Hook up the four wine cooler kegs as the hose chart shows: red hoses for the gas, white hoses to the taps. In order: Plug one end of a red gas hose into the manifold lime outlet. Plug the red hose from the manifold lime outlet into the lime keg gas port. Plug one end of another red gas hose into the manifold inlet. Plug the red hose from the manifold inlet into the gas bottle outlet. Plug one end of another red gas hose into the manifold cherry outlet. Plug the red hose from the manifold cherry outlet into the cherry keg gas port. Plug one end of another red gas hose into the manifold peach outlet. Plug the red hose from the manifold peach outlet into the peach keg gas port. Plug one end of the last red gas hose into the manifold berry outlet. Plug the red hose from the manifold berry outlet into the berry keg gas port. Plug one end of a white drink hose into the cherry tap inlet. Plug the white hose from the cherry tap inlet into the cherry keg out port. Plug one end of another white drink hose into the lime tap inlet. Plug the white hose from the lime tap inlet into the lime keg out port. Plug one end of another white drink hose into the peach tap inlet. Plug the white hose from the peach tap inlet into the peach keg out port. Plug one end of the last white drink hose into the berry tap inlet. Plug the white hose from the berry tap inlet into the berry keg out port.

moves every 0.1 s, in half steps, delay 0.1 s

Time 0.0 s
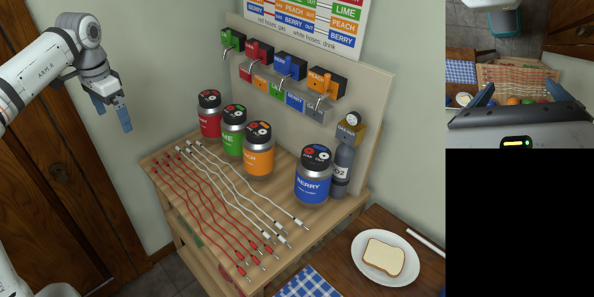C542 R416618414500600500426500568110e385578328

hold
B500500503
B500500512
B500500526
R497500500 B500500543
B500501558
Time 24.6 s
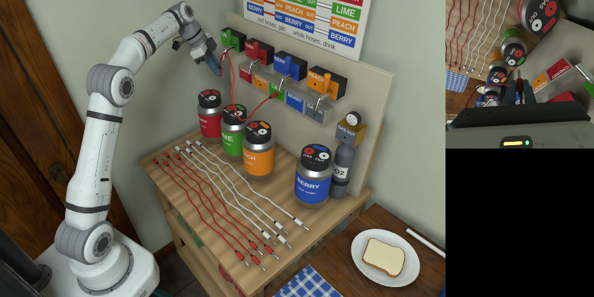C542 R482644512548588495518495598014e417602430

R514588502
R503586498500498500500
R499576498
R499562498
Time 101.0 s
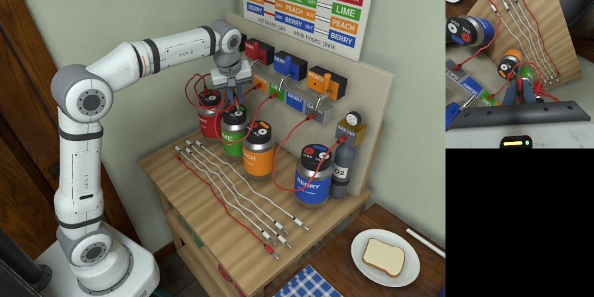C542 R497642468508595530401511493014e420583392

R558540609557532515500
R541562574541528514500
R524578542524520512500
R509586518512510506500
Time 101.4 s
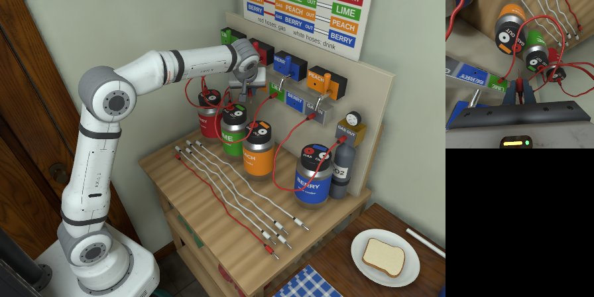C542 R505651484508584554401502512014e427587396

R504586505504504502500
R500582500
R500572497
R505546494
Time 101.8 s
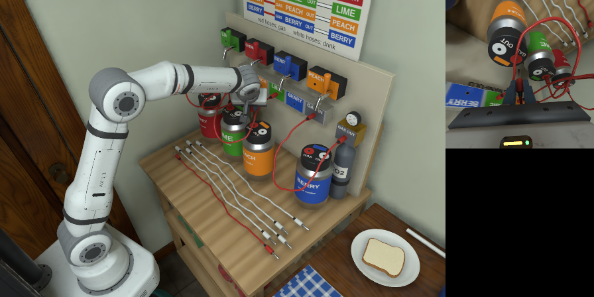C542 R506670485508582557401500515014e432590400

R510520487
hold
R501500494
hold
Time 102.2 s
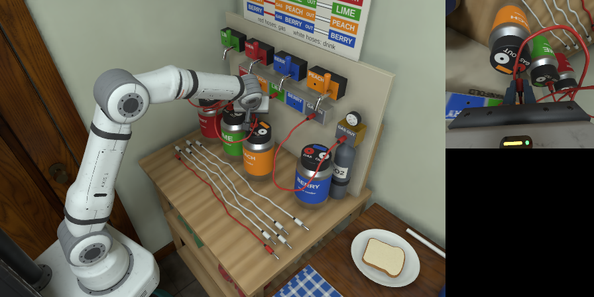C542 R507672484508582557401499515014e433591399

hold
R501498502
R500498503
R498504504
R498510501
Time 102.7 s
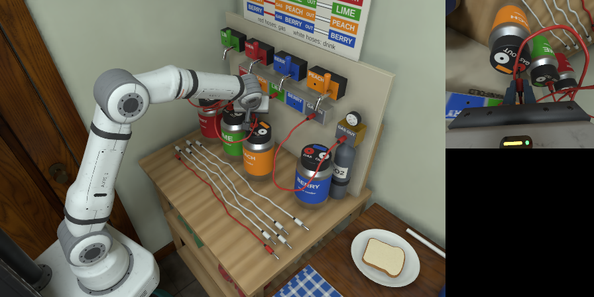C542 R507672484508582557401500515014e433591400

R500514500
R500516500
hold
hold
